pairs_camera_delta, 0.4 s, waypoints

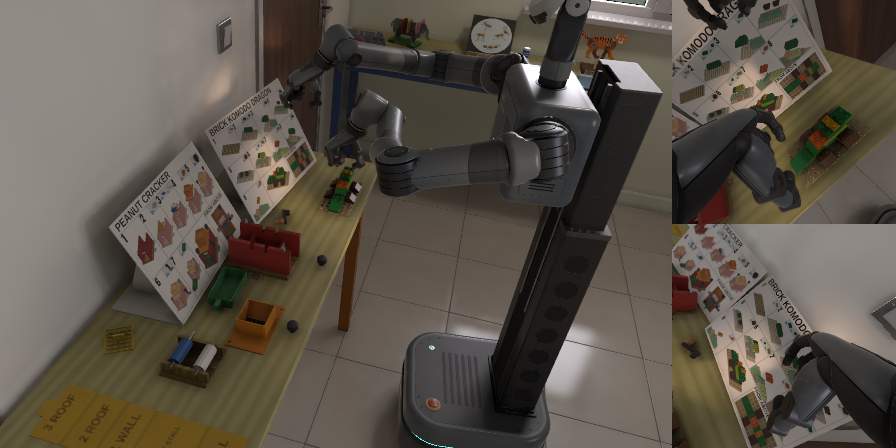R -104 -343 1687, -7 80 59, -98 5 -18, 29, tips 18 15 108, 27 77 109, 6 44 75, -13 40 67. L 27 -160 1646, 14 85 51, 91 10 -41, 28, tips 17 -16 108, 27 -77 109, 6 -44 75, -13 -40 67. Camera 977, 7 -81 -59

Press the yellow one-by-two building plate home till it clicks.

R: position x=+0 y=+0 z=+0 rotation rx=+0.1 ry=+0.0 rz=+0.0 grip=+1 thumb thumb_x=+0 thumb_y=+0 thumb_z=+0 index index_x=+0 index_y=+0 index_z=+0 middle middle_x=+0 middle_y=+0 middle_z=+0 ring ring_x=+0 ring_y=+0 ring_z=+0 | L: position x=-10 y=+69 z=-84 rotation rx=+0.5 ry=+12.8 rz=+12.7 grip=+1 thumb thumb_x=+0 thumb_y=+0 thumb_z=+0 index index_x=+0 index_y=+0 index_z=+0 middle middle_x=+0 middle_y=+0 middle_z=+0 ring ring_x=+0 ring_y=+0 ring_z=+0
